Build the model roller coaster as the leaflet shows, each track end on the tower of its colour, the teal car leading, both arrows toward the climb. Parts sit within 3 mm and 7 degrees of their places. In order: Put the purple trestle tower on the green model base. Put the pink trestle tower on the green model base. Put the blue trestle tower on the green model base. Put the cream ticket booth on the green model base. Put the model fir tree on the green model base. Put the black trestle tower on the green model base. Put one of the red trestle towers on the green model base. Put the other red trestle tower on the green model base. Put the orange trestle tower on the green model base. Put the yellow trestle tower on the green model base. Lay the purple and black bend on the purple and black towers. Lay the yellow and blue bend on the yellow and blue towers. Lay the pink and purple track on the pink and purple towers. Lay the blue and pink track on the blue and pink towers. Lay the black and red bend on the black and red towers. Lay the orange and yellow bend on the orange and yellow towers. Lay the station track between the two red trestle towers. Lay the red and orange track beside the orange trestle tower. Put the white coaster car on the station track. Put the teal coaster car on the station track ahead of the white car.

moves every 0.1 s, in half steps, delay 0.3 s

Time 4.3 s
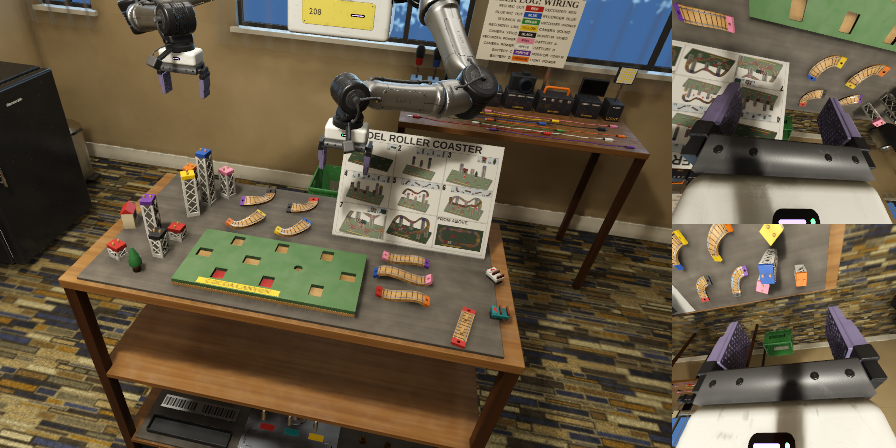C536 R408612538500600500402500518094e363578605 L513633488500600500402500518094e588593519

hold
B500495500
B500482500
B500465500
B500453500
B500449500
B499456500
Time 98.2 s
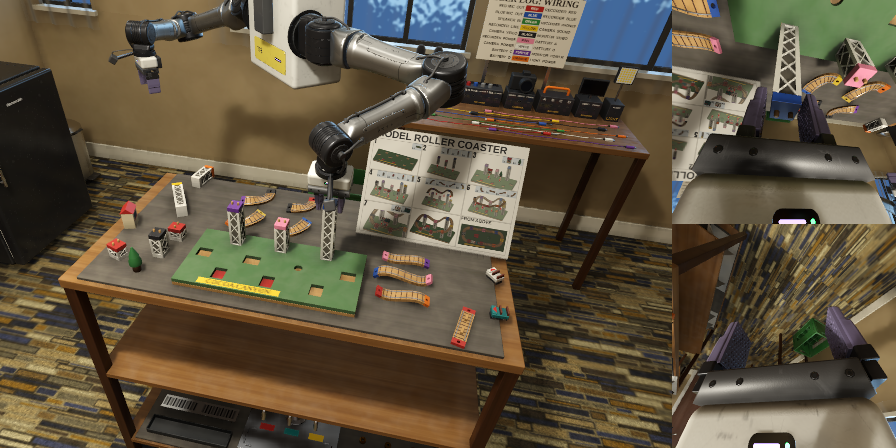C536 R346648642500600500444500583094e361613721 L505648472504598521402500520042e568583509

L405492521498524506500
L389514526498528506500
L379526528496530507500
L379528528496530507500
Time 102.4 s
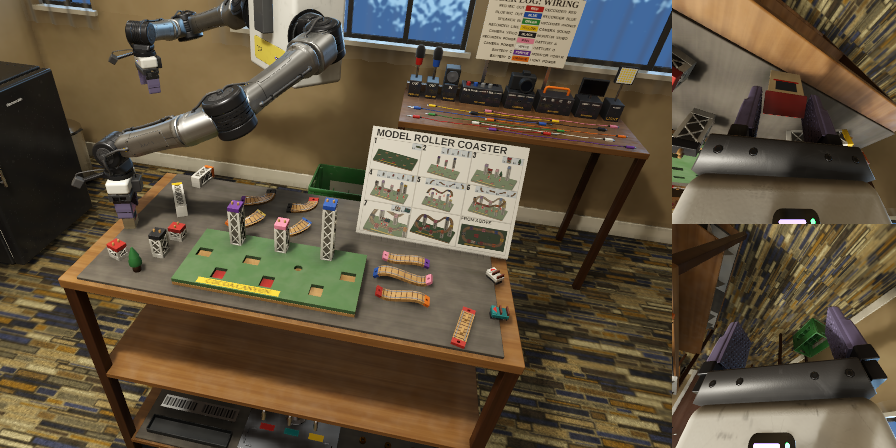C536 R346648642500600500444500583094e361613721 L370683503499600500485499599044e445606496

L500500500500500500490
L500500500500500500490
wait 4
L504492498e500488494
L510484495500496500500
L527468487500488500500
L549460479500480500500
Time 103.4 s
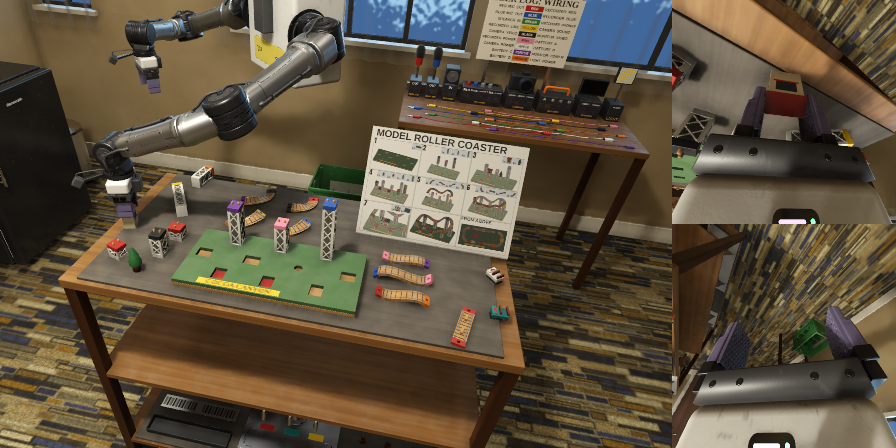C536 R346648642500600500444500583094e361613721 L370683503499600500485500599043e445605496

L575452467500472500500
L593454459501464498500
L602454455501460498500e600464451
L604460455501458498500e605462458
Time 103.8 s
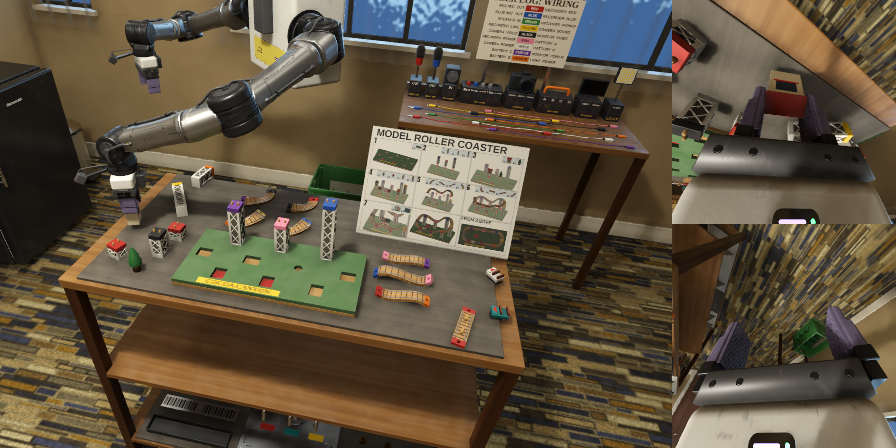C536 R345647642500600500444500583094e361613721 L379675499499600500472500596043e455599488

L606462454501458498500e608470466
L610468452501456498500e611480474
L610470452498456499500e613478481
L610472452498456499500
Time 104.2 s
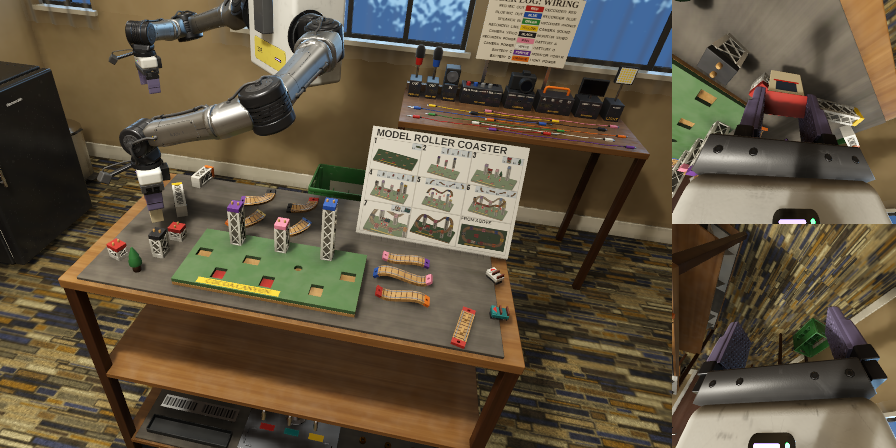C536 R345648642500600500444500583094e361613721 L398667491499600500449499586043e477592479

L610472452501456498500
L610474452501456498500
L607480455500458500500
L603490457500460500500
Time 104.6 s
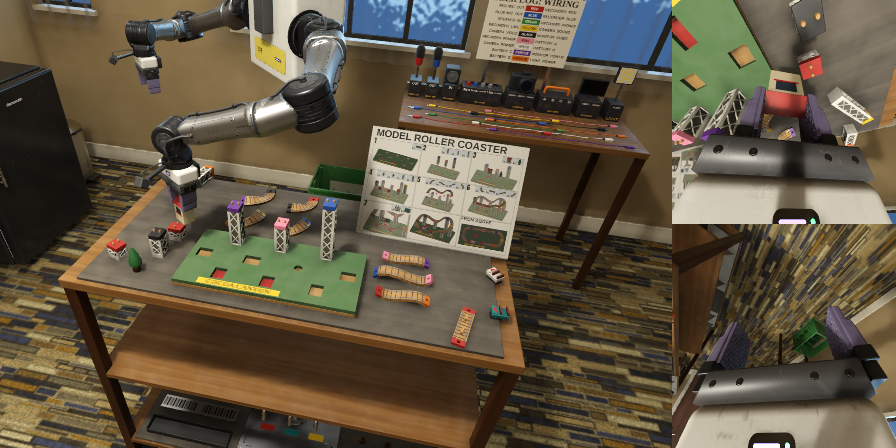C536 R346648642500600500444500583094e361614721 L420660481500600499424500566043e501588477

L596516459500462500500
L585542462500466500500
L570564468500472500500
L556574474498478499500
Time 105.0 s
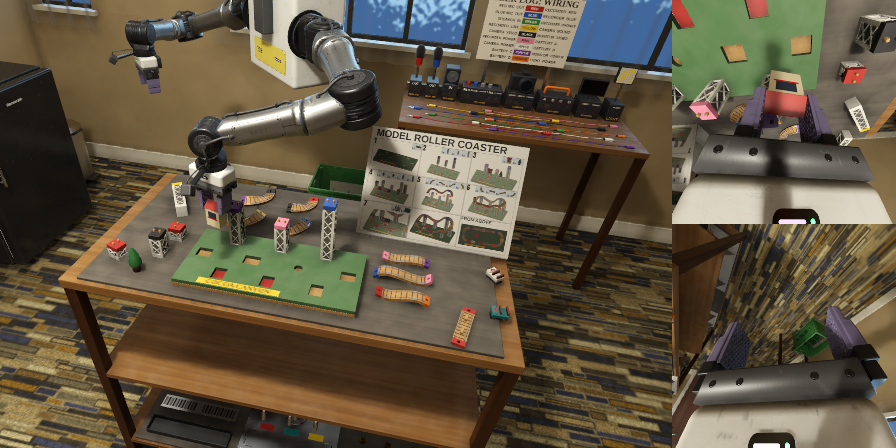C536 R346648642500600500444500583094e361613721 L442657472499600500408500540043e522587480

L541566483498484499500
L525550490500490500500e500504500
L512530495
L503514497
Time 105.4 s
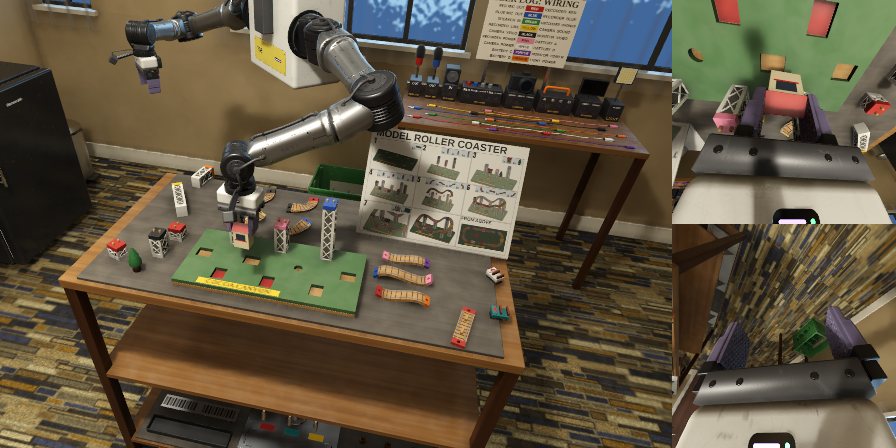C536 R346648642500600500444500583094e361614721 L456671466500600499402500522043e528589482

hold
hold
hold
hold
